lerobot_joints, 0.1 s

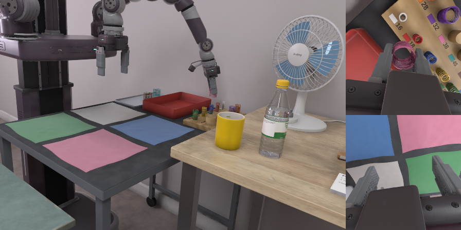R joints -31 20 18 114 0 28 31, 350 -12 245, 0 0 -100, 0 -100 0, 94. L joints 42 49 29 69 -2 17 2, 446 537 119, 19 18 -96, 68 -74 0, 37. Torso joints 819. Base. Camera 1158 -701 421, -58 76 -30, 78 62 7
{"right_j1.pos": -31.2, "right_j2.pos": 20.4, "right_j3.pos": 18.4, "right_j4.pos": 113.6, "right_j5.pos": -0.1, "right_j6.pos": 27.6, "right_j7.pos": 31.3, "right_grip.pos": 100, "left_j1.pos": 41.8, "left_j2.pos": 48.9, "left_j3.pos": 29.3, "left_j4.pos": 69.2, "left_j5.pos": -1.6, "left_j6.pos": 17.1, "left_j7.pos": 2.1, "left_grip.pos": 39, "t1.pos": 818.7, "forward.pos": 0.0, "left.pos": 0.0, "turn_left.pos": 0.0}

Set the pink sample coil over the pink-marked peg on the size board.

{"right_j1.pos": -31.2, "right_j2.pos": 20.4, "right_j3.pos": 18.5, "right_j4.pos": 113.6, "right_j5.pos": 0.0, "right_j6.pos": 27.6, "right_j7.pos": 31.2, "right_grip.pos": 100, "left_j1.pos": 36.9, "left_j2.pos": 53.4, "left_j3.pos": 26.0, "left_j4.pos": 63.7, "left_j5.pos": -1.2, "left_j6.pos": 21.3, "left_j7.pos": 1.7, "left_grip.pos": 36, "t1.pos": 818.8, "forward.pos": 0.1, "left.pos": -0.1, "turn_left.pos": 0.0}
